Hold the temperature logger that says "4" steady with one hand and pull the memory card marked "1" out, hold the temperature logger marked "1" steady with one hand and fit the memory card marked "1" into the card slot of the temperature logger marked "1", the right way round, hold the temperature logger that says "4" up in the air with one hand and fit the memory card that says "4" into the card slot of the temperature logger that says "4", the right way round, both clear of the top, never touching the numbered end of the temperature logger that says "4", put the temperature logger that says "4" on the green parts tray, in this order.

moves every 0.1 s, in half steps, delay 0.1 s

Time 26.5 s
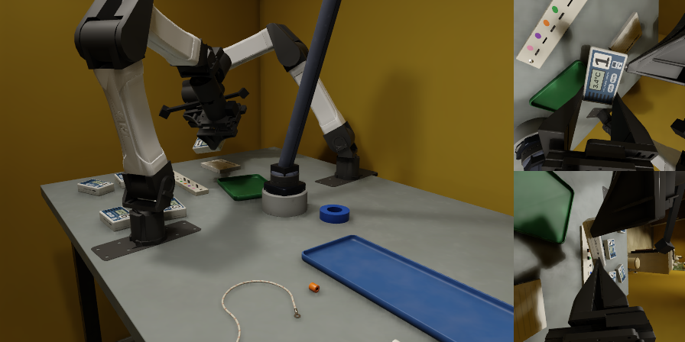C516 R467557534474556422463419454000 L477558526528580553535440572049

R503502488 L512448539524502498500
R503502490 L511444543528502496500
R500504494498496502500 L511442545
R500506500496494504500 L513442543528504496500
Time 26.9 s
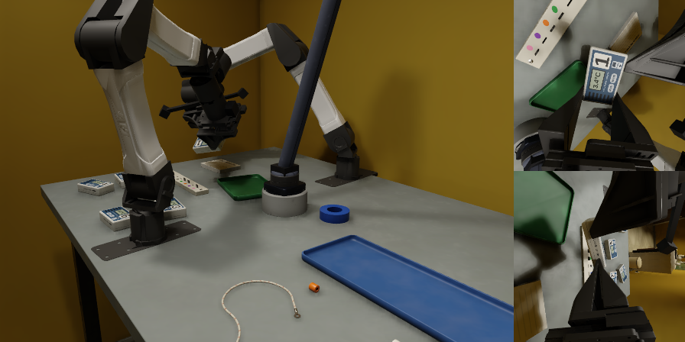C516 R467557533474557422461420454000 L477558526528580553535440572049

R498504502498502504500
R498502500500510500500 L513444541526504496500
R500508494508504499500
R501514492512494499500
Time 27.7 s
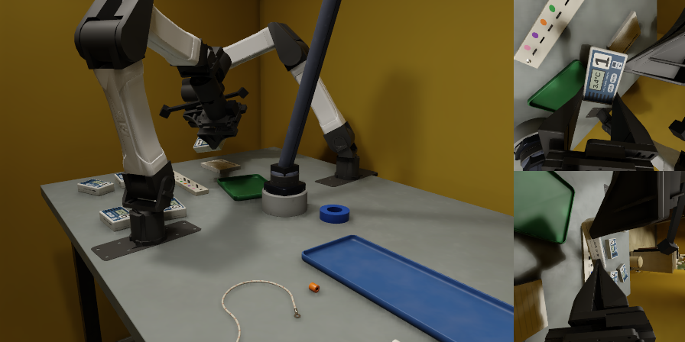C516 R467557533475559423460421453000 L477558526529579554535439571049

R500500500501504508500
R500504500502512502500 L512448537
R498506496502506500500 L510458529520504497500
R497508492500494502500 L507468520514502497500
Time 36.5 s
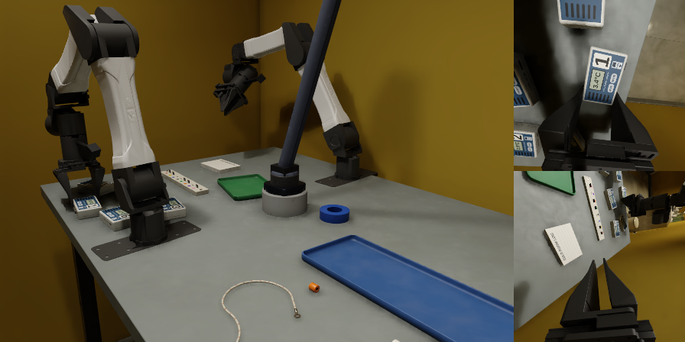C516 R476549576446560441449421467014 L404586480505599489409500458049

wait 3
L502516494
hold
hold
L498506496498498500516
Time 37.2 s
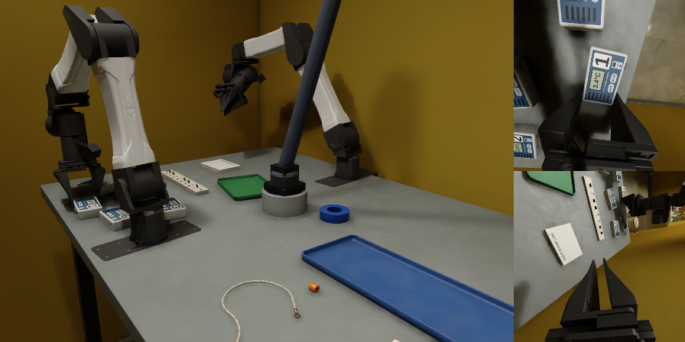C516 R476549576446560441449421467014 L404587480505599488409500458049

L498500500500500500500
L498498502
L496496502
L494486502
L494472504502500504500
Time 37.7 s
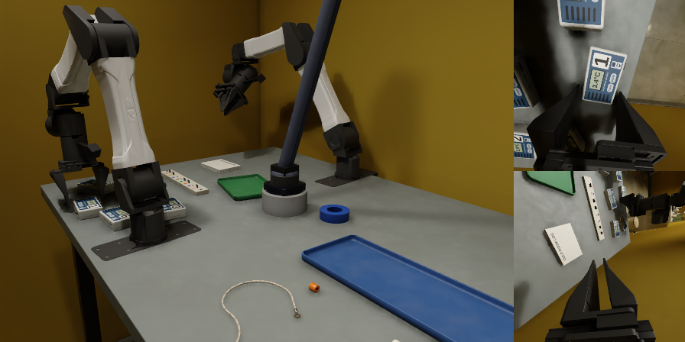C516 R476549576446560441449421467014 L404586480506599488409500458065

L497454514508506505500
L504438528514512503500
L515434555526528506500
L525440580538542506500
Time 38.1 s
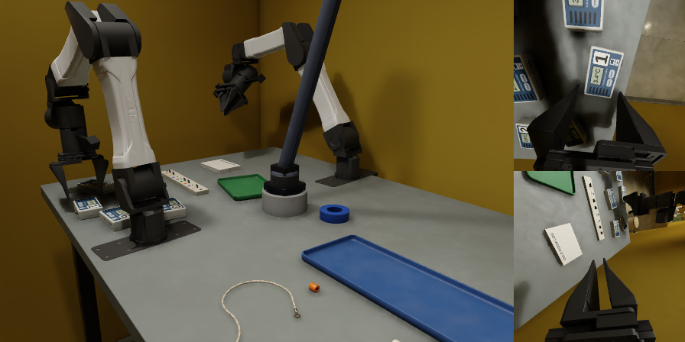C516 R476549576446560441449421467014 L405581481505599490408501460065

L542456597544556505500
L555470610546564501500
L569482615542570499500
L577488615540572495500
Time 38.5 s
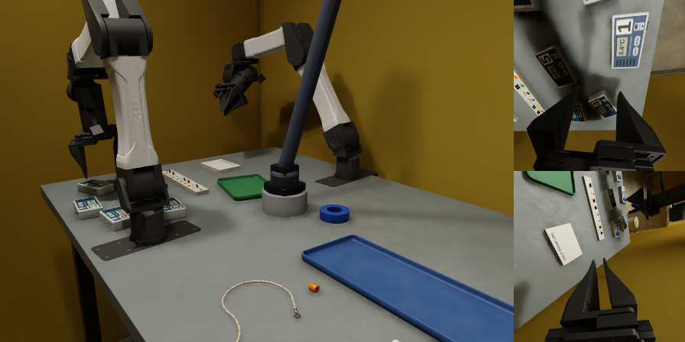C516 R476549576446560441449421467014 L412573497504599513401505491065

L587492608536572494500
L594492602537570492500
L602492599535570492500
L606496591531568490500
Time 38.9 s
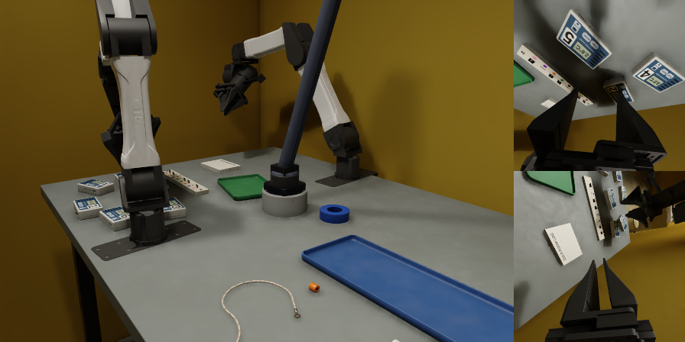C516 R476549576446560441449421467014 L427572516517593531407505536065

L605504577527562490500
L602512565521556489500
L593518554517548491500
L583524545513542491500
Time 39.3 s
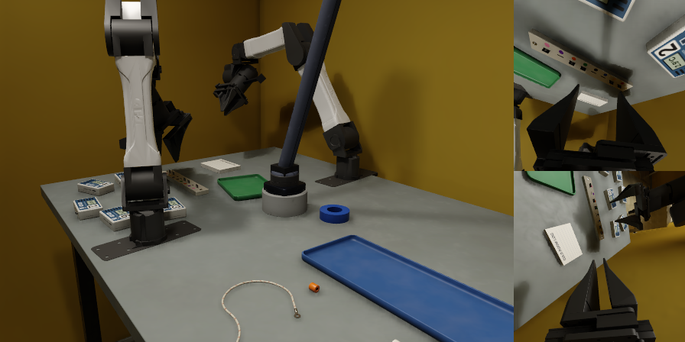C516 R476549576446560441449421467014 L445573530536586536428501570065

L562522534508530493500
L543516525504520494500
L525506518504512496500
L513502511
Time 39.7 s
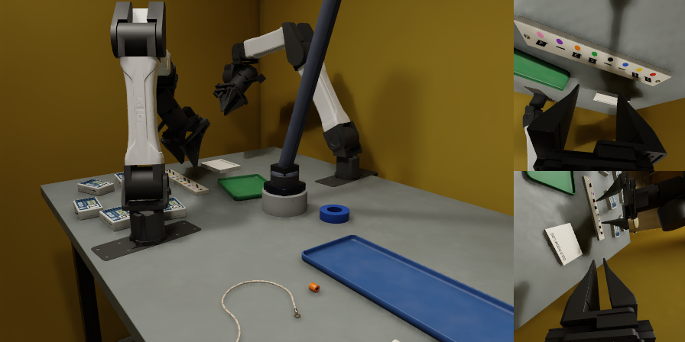C516 R476549576446560441449421467014 L457577535546583531443501582065

hold
hold
L508500506
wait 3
R489510485501498492503 L482488505498488502500
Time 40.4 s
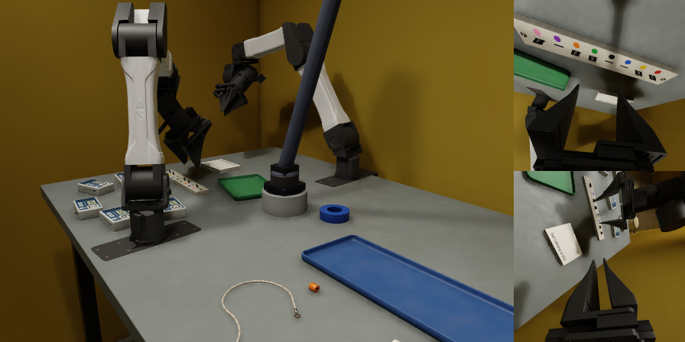C516 R476549576446560441449421467014 L458577536547582531445500583065

R478518465501494482507 L454476503494470504500
R468530434506492468500 L424470497486446503500
R464542410511490457506 L398468492480428503503
R463550393519490449500 L385474483474414502500
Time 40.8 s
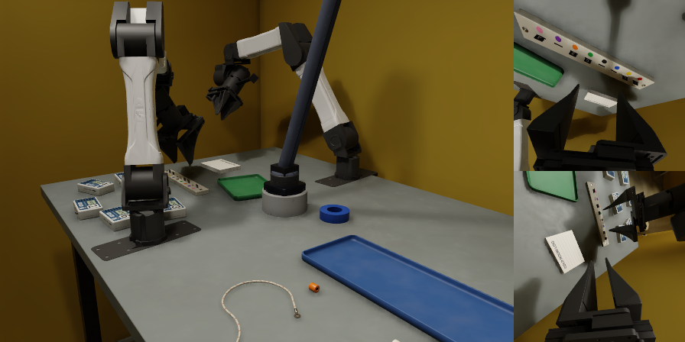C516 R473551570453565440443426465021 L451576535541585533432504573065

R469554386526492446505 L381484476468408504500
R471554384531496450500 L384494471466406502500
R471550384537498456504 L388502465466406500500
R473548382542500465500 L391506457466404500500
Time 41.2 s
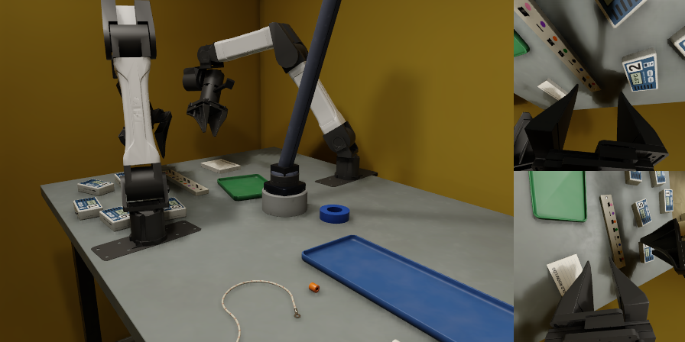C516 R467561546484586451424457451036 L428572531518593533402513517068

R478548380546502471500 L393506453466402502500
R483546383547506479500 L397506451468404502500
R487540389547506487500 L401508450472408502500
R490538403542506495500 L411512450474416504500
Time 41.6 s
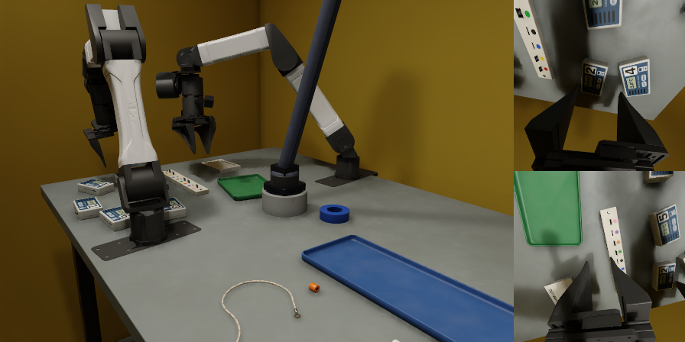C516 R464569524500597477418487445036 L409573522501598519411509455068

R493538417536506500500 L423514453476426504500
R500542442526504500500 L444512464480446503500
R504546464516502499500 L459510475486462501500
R507544484508502497500
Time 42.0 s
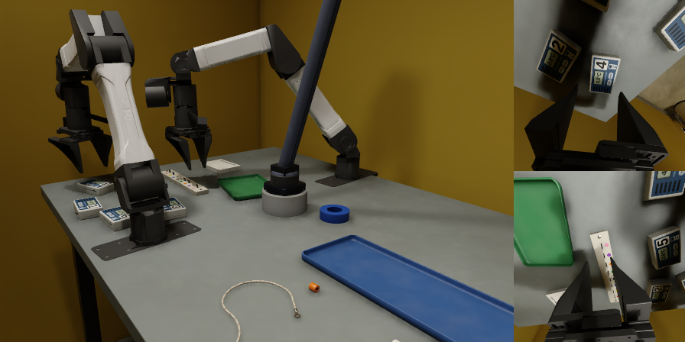C516 R463574510500600498416498446036 L397575514494600504437499422068

R506538494 L488504495496490500500
hold
hold
hold
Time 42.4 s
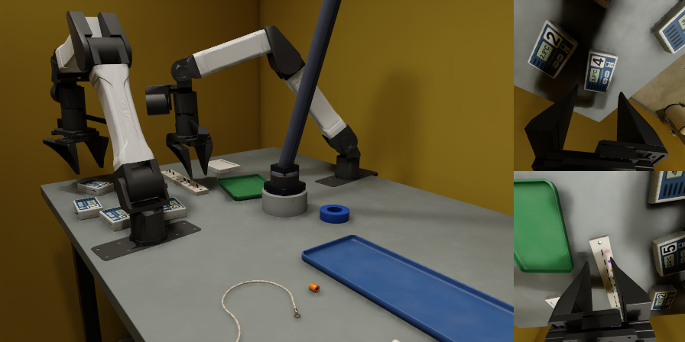C516 R464578509500600499416499446036 L395576513494600502441498419068

R502516500 L494504498
hold
L494504498
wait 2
R500514498498498500500
R500516494494494502500
R501520492494492502500
R499520492494494502500
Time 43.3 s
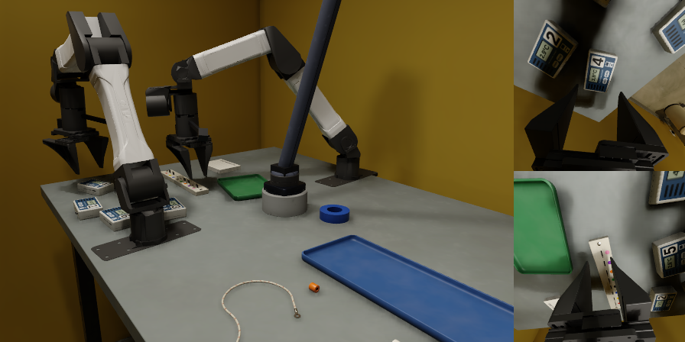C516 R463579509499600498417498445036 L395576513494600502441498419068

R496518494496496504500
R498516494
R500514498498496502500
R500508498
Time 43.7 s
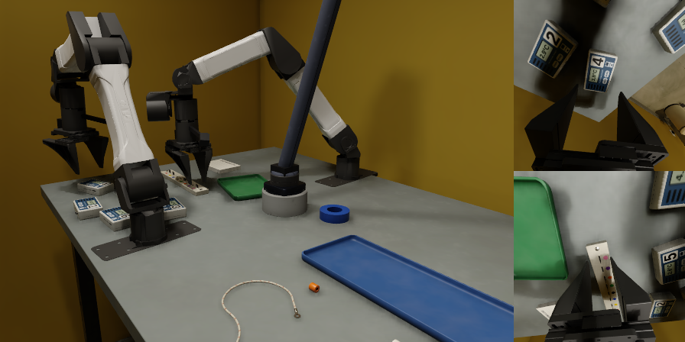C516 R463582507498600496418496443036 L395576513494600502441498419068

hold
hold
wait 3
R498502500502498502500
R494500502504498504500
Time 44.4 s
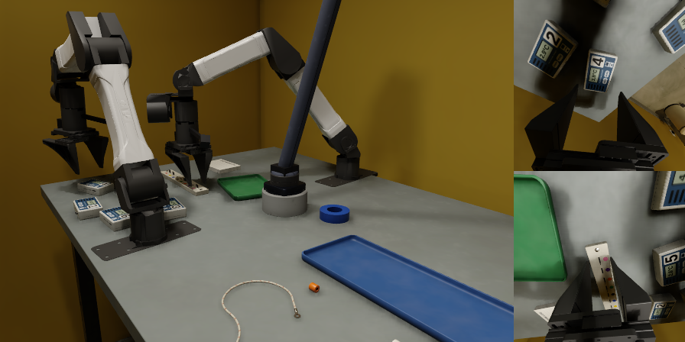C516 R463583507497600496419495442036 L395576513494600502441498419068

R494500502506498504500
R496500500
hold
hold
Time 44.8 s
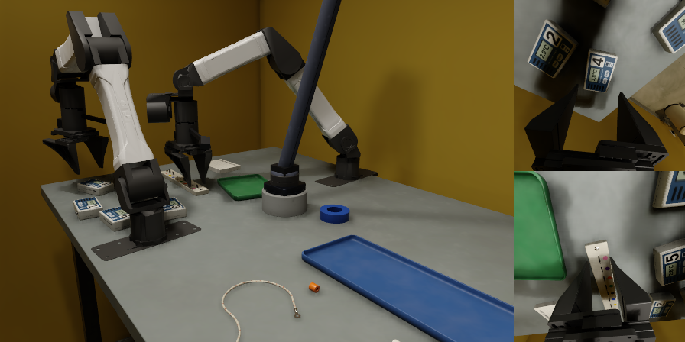C516 R462583508496600498419496442036 L395576513494600502441498419068

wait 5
R498498498500498502484
R498498500500500502464
hold
hold
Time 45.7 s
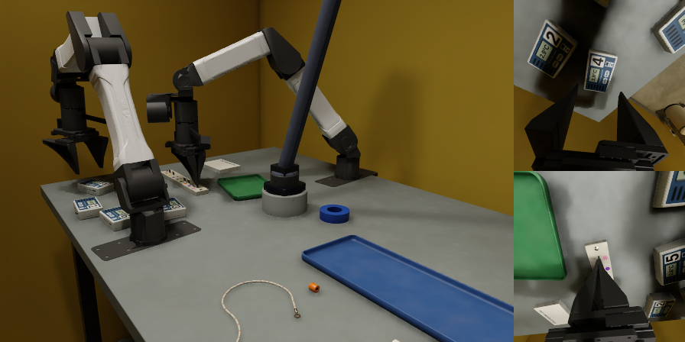C516 R462583508496600498419496442000 L395576513494600502441498419068

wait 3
R498486500 L504502502500500500500
R496472500500500504500 L512502505502502500500
R496460498 L512506503
R496452500498498506500 L514508503500502498500
R493438512494500506500 L512502505
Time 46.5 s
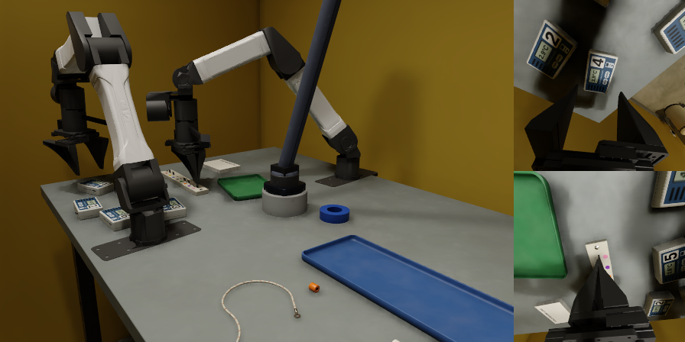C516 R463581508497600498419496442000 L396577514494600503441498419068

R494428528488500505500
R494430560478500507500
R498440592469500508500
R497444614463500516500
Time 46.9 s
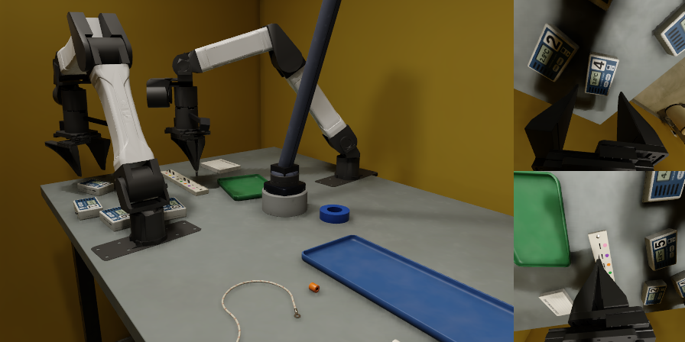C516 R462573513496600491419492442000 L397577514494600502440498420068

R500446622463498522500
R508446623462496530500
R514444623466498536500
R522442624471500542500
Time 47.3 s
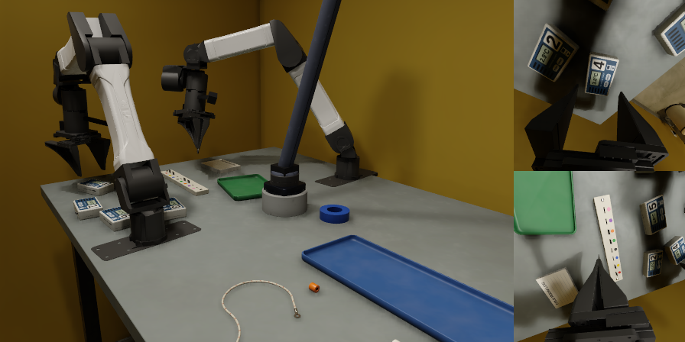C516 R461564536484594469421469447000 L397577514494600502440498420068

R528438624475500547500
R536438623481502553500
R542438621486504555500
R549440613493506554500
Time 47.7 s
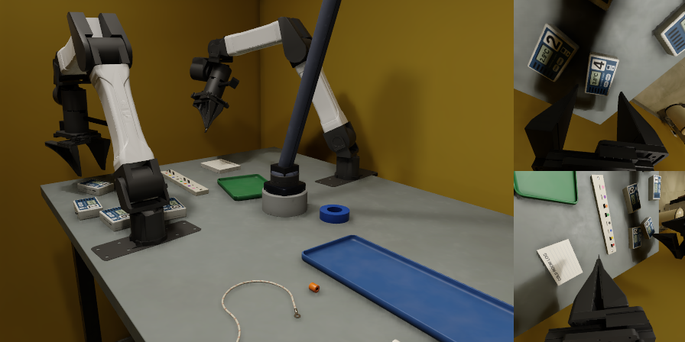C516 R466555559460580454433441455000 L397577514494600502440498420068

R550442603499506552500
R543452579501506544500
R533464552504504532500
R518476525503502520500
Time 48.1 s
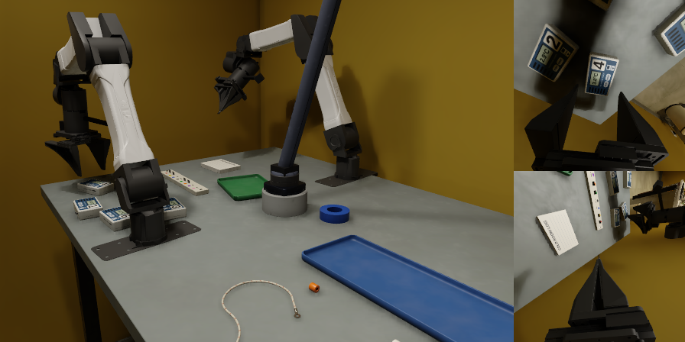C516 R474546579437562454453422459000 L397577514494600502440498420068

hold
hold
hold
R502492498
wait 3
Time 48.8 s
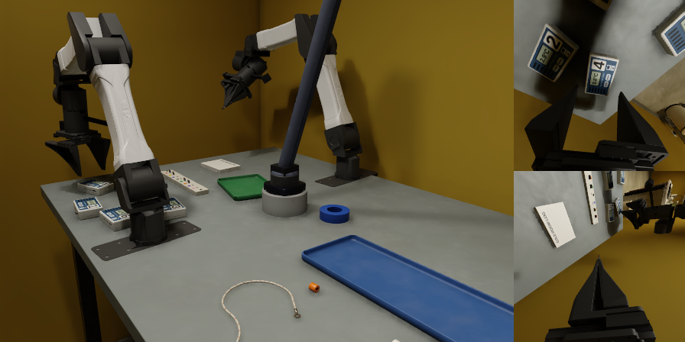C516 R476545582432558455457419459000 L397577514494600502440498420068

L498506502500500496500
L488512501499498492500
L486522507497500490500
L481532511497498490500
L486542507
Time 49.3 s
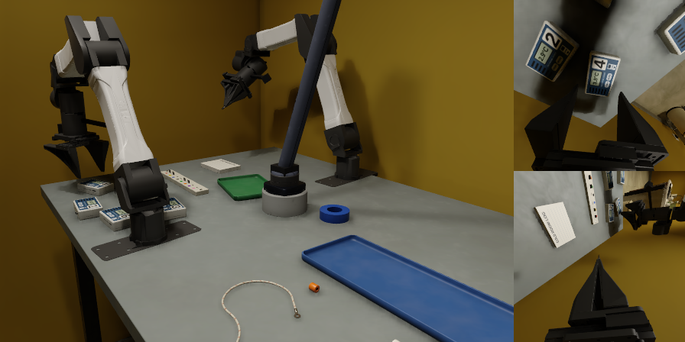C516 R476545582432558455457419459000 L395579514498600501441500420068

L492546501498498494500
L496540500
L500534498
L502526496
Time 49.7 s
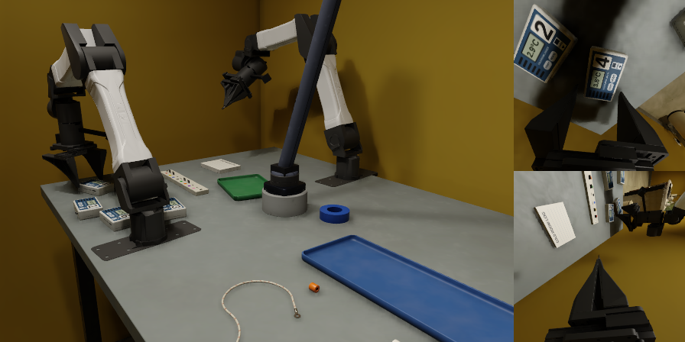C516 R476545582432558455457419459000 L394585516500600501442501419068

L502520494
L502516494
hold
L502514496498502496460
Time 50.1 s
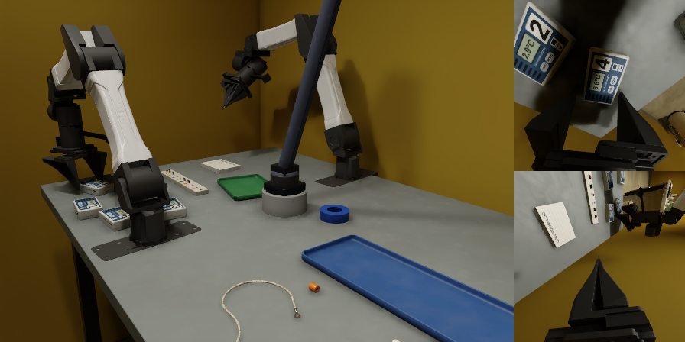C516 R476545582432558455457419459000 L394587516500600501442500419068

L502512496498502496460
L500512496498500496460
L500512496498500498490
L500512498498500498490
L500512496498500498490
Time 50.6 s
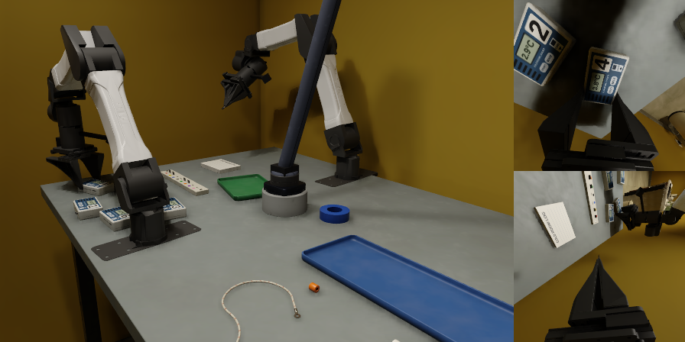C516 R476545582432558455457419459000 L394587515500600501441501419049

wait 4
L500486498500500498500
L498462500502500500500
L504436504504504502500
L511420513508512505500
L527414516512528507500
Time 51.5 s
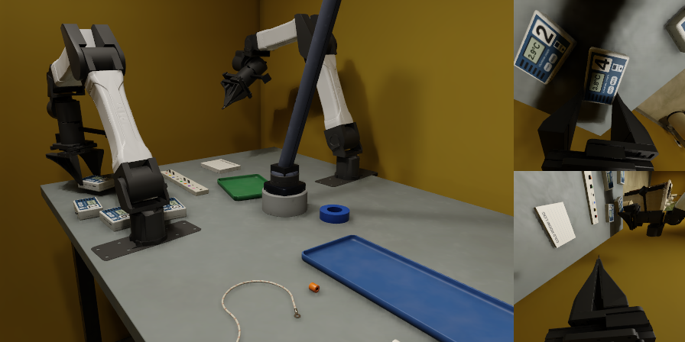C516 R476545582432558455457419459000 L395582515501600499440500420049

L547418521515550509500
L566432532519574513500
L580448537523590515500
L592466534521600517500
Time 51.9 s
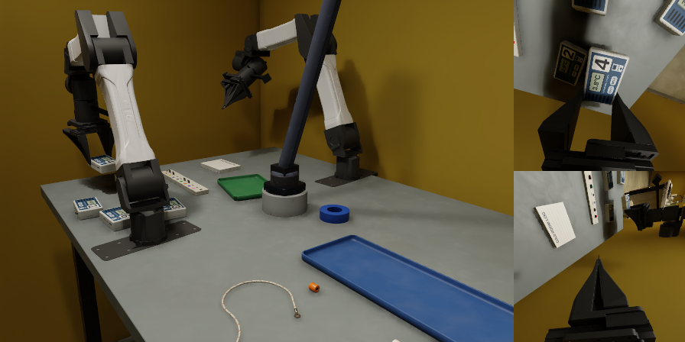C516 R476545582432558455457419459000 L403570520496600509417501445049

L592478528517602517500
L595484526517602519500
R498492494502498504500 L595486526517602519500
R489500479500492502500 L599484524519604519500
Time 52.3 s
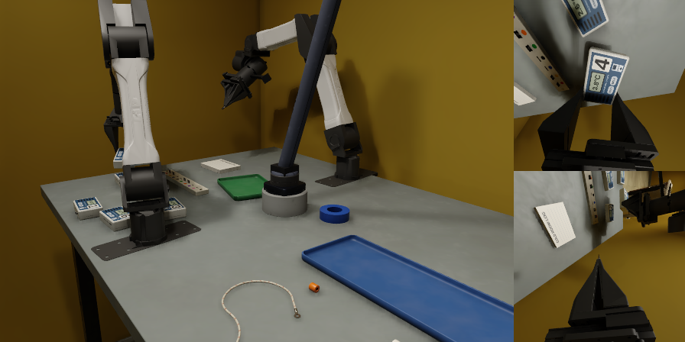C516 R476545582432558455458419459000 L420567526495597522400493506049

R476508460496482500500 L599484520521602521500
R463516425492470497500 L603484517523602521500
R454524397488460497500 L605482513523602523500
R456528377486454495500 L606480509525600524500
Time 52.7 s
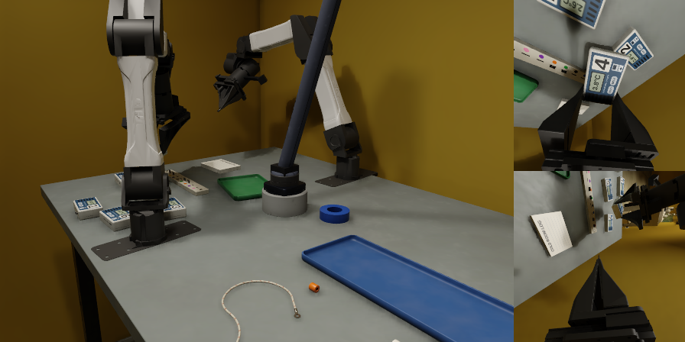C516 R472546573439558446462419456000 L438565529501594535426477563049

R462528369486452495500 L606478505529600524500
R474524376488456495500 L610476499531600524500
R485520387490462495500 L613474493533598524500
R496518406492470494500 L613472485535596524500
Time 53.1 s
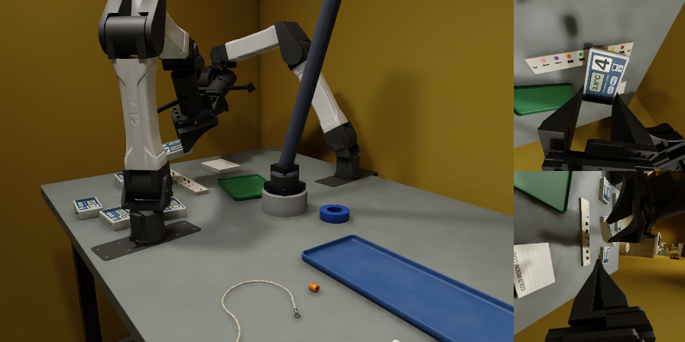C516 R466551550459555427472416453000 L457562530513588546481457588049

R503516422495478492500 L608474479535588522500
R506512444494484494500 L585478479529570518500
R508512462496490494500 L561484484523550512500
R507510478496494496500 L535488492516528505500
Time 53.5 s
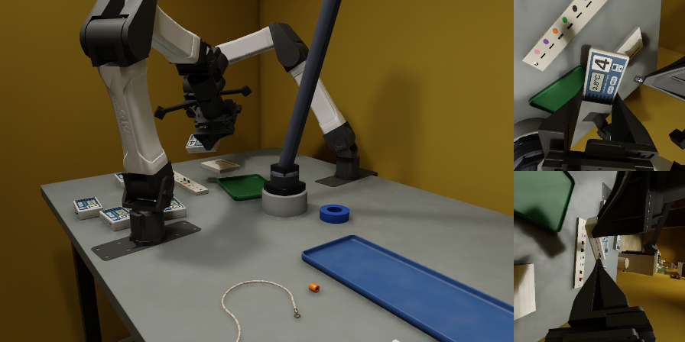C516 R466553538470554422477416451000 L475559526526582551532443576049

R505510488
hold
L508492503
hold
hold
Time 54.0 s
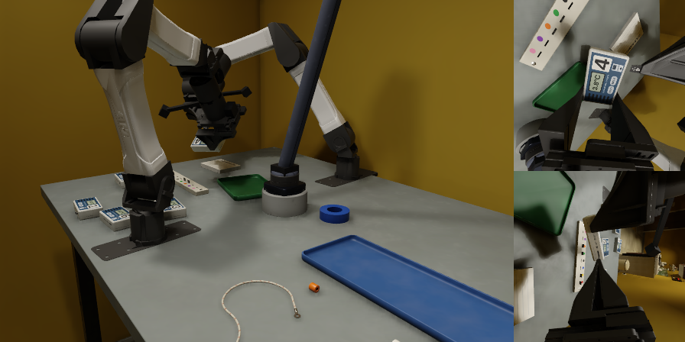C516 R467553536472554421476416451000 L477559525528581552538441571049

hold
R497508492504498496500 L502492504502498496500
R493510490508500497500 L500492504500492494500
R493510492510500497500
R492506495 L502492504502494496500
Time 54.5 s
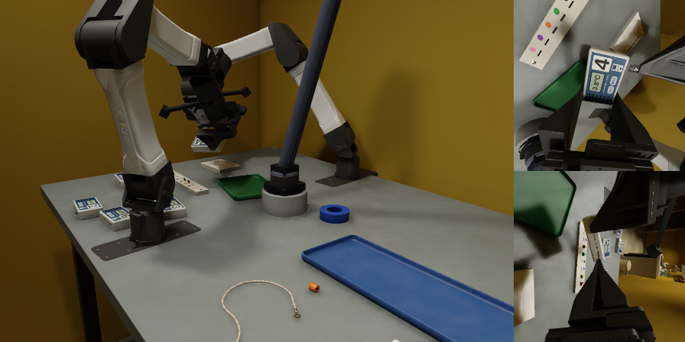C516 R466554535473556422475418449000 L477559525528581552536441573049

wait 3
R498500500
hold
hold
R498500496504496504500
R498500494504494506500 L500490506502496498500
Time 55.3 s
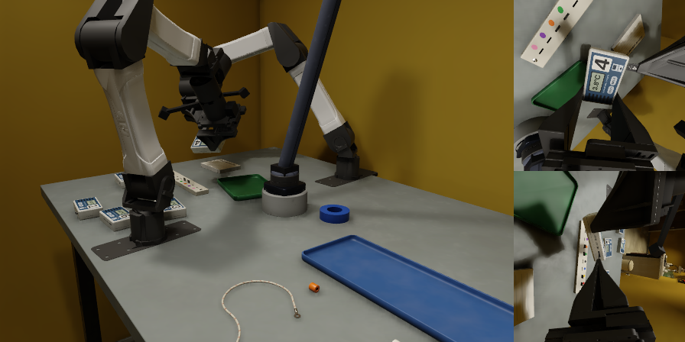C516 R466555535473558423475419448000 L477559525528581552534441574049

R498500494504494506500
R498500498502496506500
hold
L501490508504498498500
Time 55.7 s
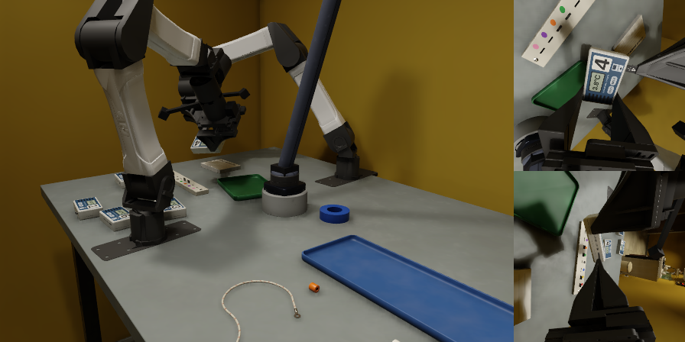C516 R466555534474558423477419446000 L477559524528581551533442574049

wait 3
R498496500502500502500 L503486510506498496500
R498496500500502500500 L503484514
L505484514508498497500
L505484514
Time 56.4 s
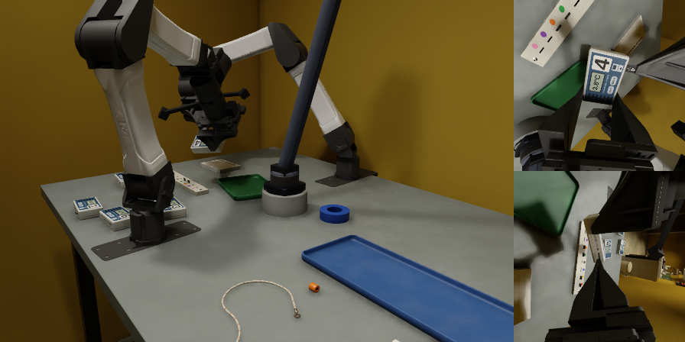C516 R466555534474558423477419447000 L477559525528581552532441574049

R498496500500502500500 L505482516508500497500
R498496500 L507482516510502499500
R498498494500500500500 L511472523514502497500
R496502494 L512464531518502495500
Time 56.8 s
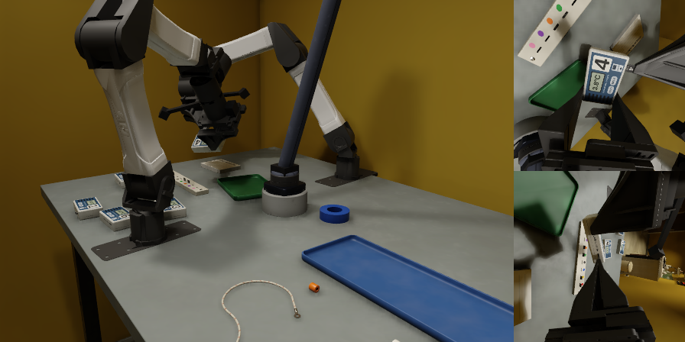C516 R466555534474558423476419447000 L477559525529580553532440574049

R497504492 L516454537522504495500
R495506490 L517446543526506494500
R497506490500498502500 L517446541
L520446539
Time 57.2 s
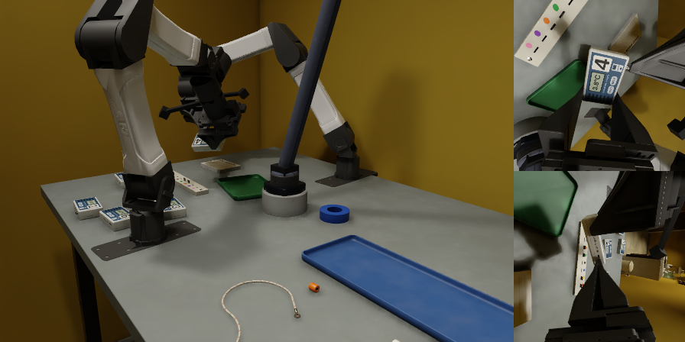C516 R465555533474558423475419447000 L477558526529579554532439573049

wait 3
R501504490502498500500 L512450539524502496500
R503504486504498498500 L507448541524502498500
R503508482 L515434549532504496500
R501512480504496500500 L522414562541506493500
R499514480 L525394574549506491500
R499516480504494500500 L529384576553508489500
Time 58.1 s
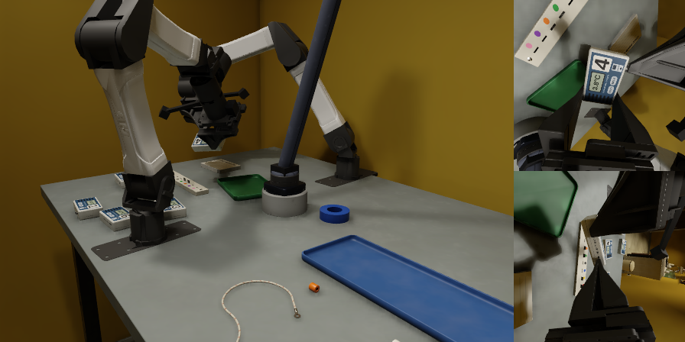C516 R465556533474559423474419447000 L477558526529579555532438572049

R497516482504494502500 L533380578555510489500
R493516486 L537384575553512487500
R495512488506496504500 L530406562543508491500
R497508492 L521432547531506492500
R496504494504498504500 L514456533520504495500
R498500498 L507478518510502497500
R498496500 L500492506502500500500
R500494502502500502500 L496504496496498502500
L494506494494498502500
hold
L496504496496500502500
R498494500 L498502498498500502500
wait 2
L496502500
hold
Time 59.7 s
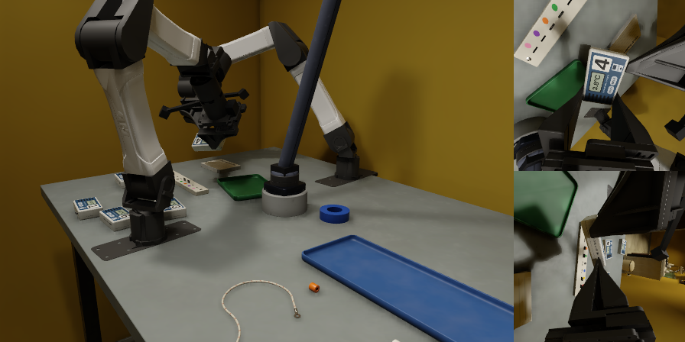C516 R465556533473559424474419447000 L477558526529579554532439573049

hold
R498494500504500502514
hold
hold
hold
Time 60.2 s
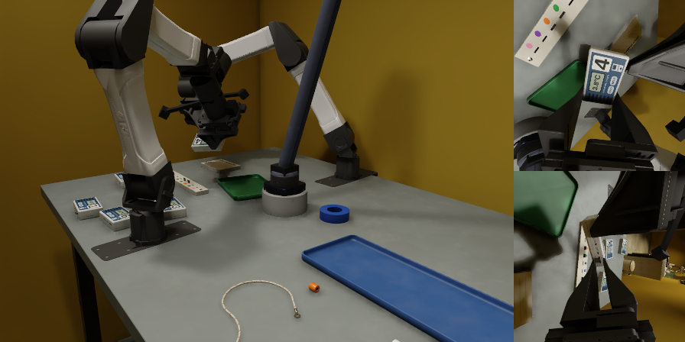C516 R465556533474559424474420446014 L477558526528580553532440573049

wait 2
R500494504
R501494514502500502500
R502488528502500502504
R505480548502504502500
R505480574502514502514 L508500505496498500500
